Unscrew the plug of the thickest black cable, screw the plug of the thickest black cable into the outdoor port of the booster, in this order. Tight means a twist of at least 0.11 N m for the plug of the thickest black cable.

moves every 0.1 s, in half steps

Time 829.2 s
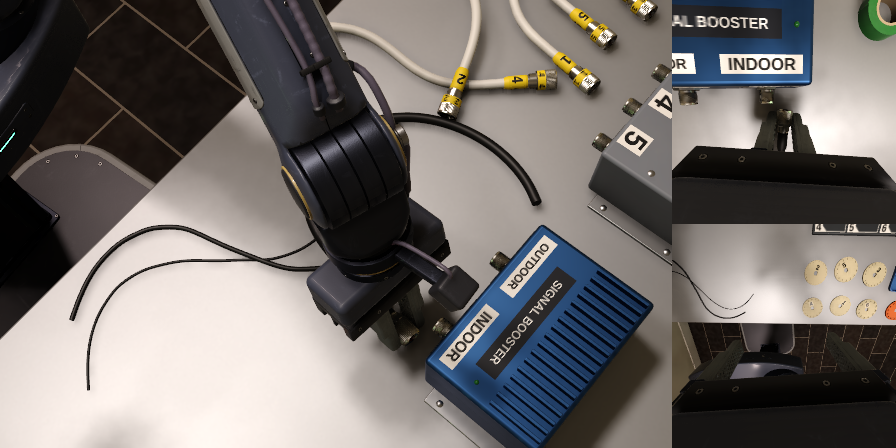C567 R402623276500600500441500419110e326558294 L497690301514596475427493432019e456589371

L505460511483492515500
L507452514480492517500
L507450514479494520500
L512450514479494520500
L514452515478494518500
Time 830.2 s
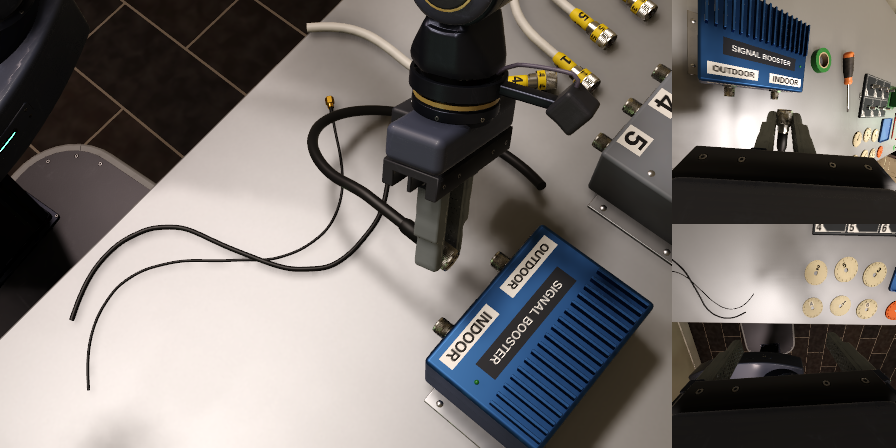C567 R402623276500600500441500419110e326558294 L506665310488579440445445438019e463591399

L521446528481502516500
L525448532483500515500
L528446533483500515500
L529448535485500514500
L530448536485500514500
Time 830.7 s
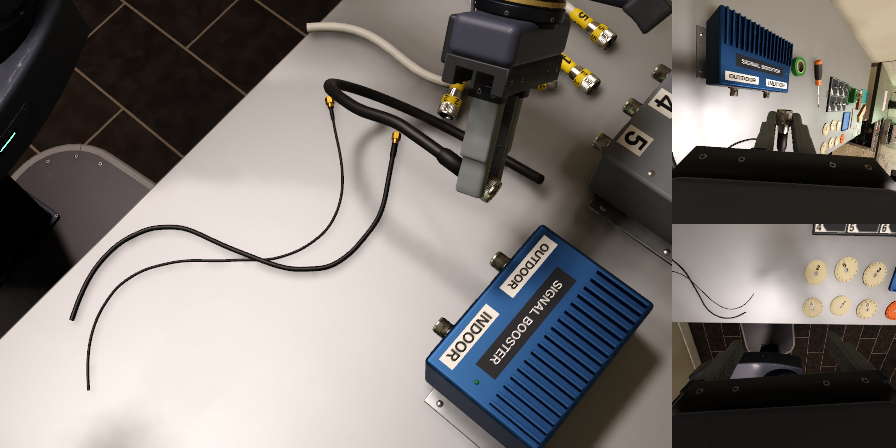C567 R402623276500600500441500419110e326558294 L514651319478567429453429448019e466596408

L525442532485500514500
L520440526487500513500
L505436511488500511500
L494438496489500510500
L487450487492500506500
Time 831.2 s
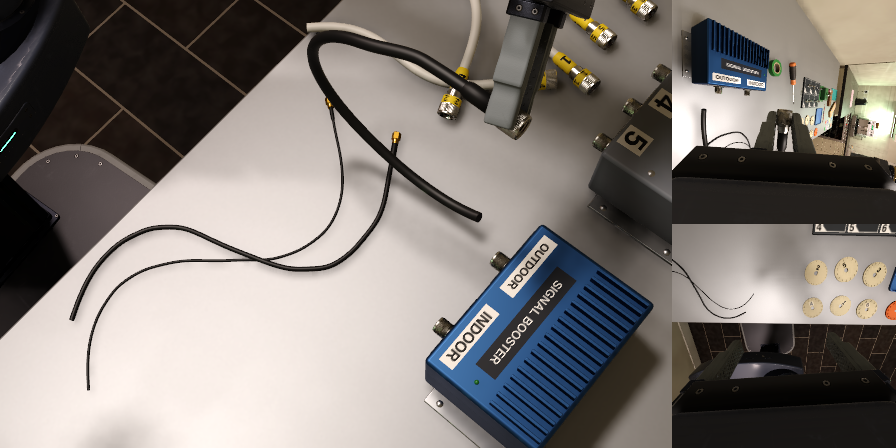C567 R402623276500600500441500419110e326558294 L517636322472556422461419456019e467598409

L482462482496500504500
L484476486
L488486490498500501500
hold
hold
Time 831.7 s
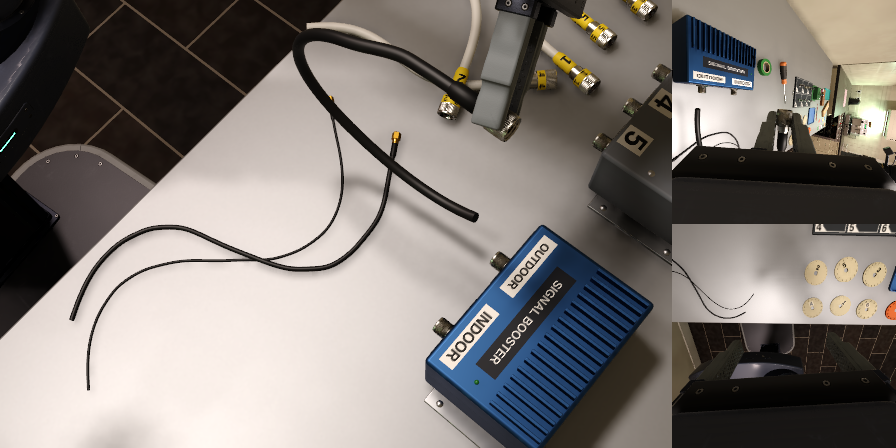C567 R402623276500600500441500419110e326558294 L514631319470553421463417458019e466596409

hold
hold
hold
hold
hold
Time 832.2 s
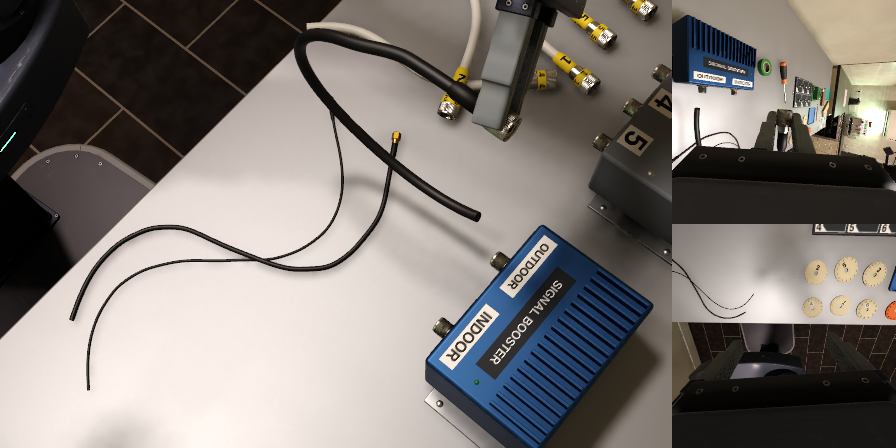C567 R402623276500600500441500419110e326558294 L514631319470553421463417458019e466596409

hold
hold
hold
L490498494
L482498482
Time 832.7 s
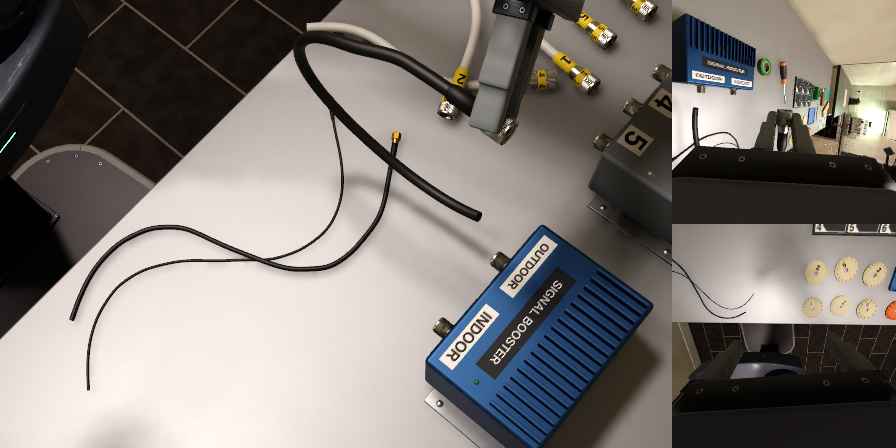C567 R402623276500600500441500419110e326558294 L513631318470553421463417458019e466596409

L468496467
L456496453
L443496441
L433496431
L428494424
